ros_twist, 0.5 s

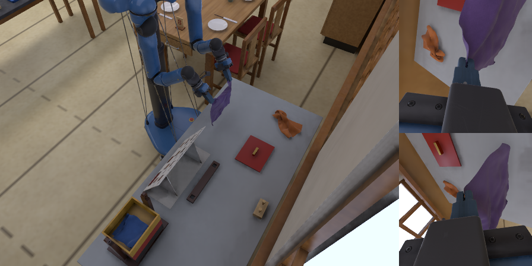R 473 -193 288, 59 17 -79, -81 13 -57, 2. L 474 17 287, 59 -18 -79, -81 -12 -58, 2. Base. Camera 1024 -1156 1531, -32 48 -82, 84 55 0

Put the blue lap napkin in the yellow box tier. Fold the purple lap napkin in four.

right_twist: {linear: {x: 0.021, y: -0.009, z: -0.009}, angular: {x: 0.24, y: 0.13, z: 0.06}}
right_gripper: {position: 0.000}
left_twist: {linear: {x: 0.022, y: 0.009, z: -0.009}, angular: {x: -0.24, y: 0.14, z: -0.05}}
left_gripper: {position: 0.000}
cmd_vel: {linear: {x: 0.000, y: 0.000}, angular: {z: 0.000}}
